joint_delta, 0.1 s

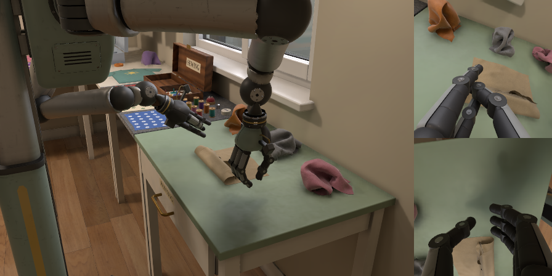R joints 91 48 -118 115 -65 -10 -24, 433 -243 845, 0 1 -100, -100 2 0, 24, tips 0 -22 145, 23 20 147, 0 20 146, -23 20 146. L joints -26 2 -39 128 48 -39 79, 436 81 868, 80 -4 -59, 11 -97 21, 0, tips 0 -23 137, 23 -9 155, 0 -32 157, -23 -4 155. Torso joints 772. Base. Camera -33 -996 1327, 38 84 -39, 91 -41 -1

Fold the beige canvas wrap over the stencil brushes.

R501511498501500500490501t500500500i500499500m500500500r500500500 L484483490480489567589500t500492493i500500500m500510500r500495501 B500500500
